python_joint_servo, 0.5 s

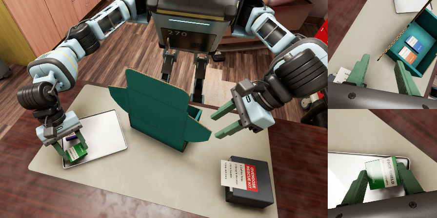R joints 118 27 -66 39 -94 77 -40, 762 -285 43, 28 33 -90, 76 -65 0, 54. L joints 128 24 -61 57 -82 91 -41, 687 131 217, 13 -54 -83, -98 -22 -1, 46. Torso joints 255. Base. Camera 983 32 626, -61 -9 -79, -19 98 3
right.servo_j([2.053, 0.466, -1.152, 0.684, -1.643, 1.345, -0.706])
right.gripper.move(0.054)
left.servo_j([2.229, 0.411, -1.057, 1.000, -1.438, 1.585, -0.720])
left.gripper.move(0.046)
torso.move(0.255)
base.move(0.000, 0.000, 0.000)

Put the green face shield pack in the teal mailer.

right.servo_j([2.056, 0.497, -1.152, 0.758, -1.644, 1.361, -0.659])
right.gripper.move(0.053)
left.servo_j([2.229, 0.411, -1.057, 1.002, -1.438, 1.585, -0.719])
